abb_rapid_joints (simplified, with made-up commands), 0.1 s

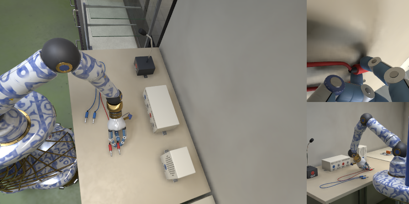R joints 2 48 -6 109 -60 48 148, 451 -222 13, -15 -69 -71, -15 -69 70, 21, tips 0 28 102, 12 5 151, -13 5 151. Torso joints 517. Base. Camera 323 -380 903, 40 29 -87, 86 -44 25
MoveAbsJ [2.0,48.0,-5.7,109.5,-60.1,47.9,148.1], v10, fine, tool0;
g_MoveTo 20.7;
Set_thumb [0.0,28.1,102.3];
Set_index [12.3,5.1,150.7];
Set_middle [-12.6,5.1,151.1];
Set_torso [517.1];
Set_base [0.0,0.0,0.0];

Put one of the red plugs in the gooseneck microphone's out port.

MoveAbsJ [1.5,46.1,-5.1,109.6,-58.7,49.5,146.6], v80, fine, tool0;
g_MoveTo 4.8;
Set_thumb [0.0,28.2,101.6];
Set_index [3.3,0.9,146.4];
Set_middle [-2.5,0.4,146.2];
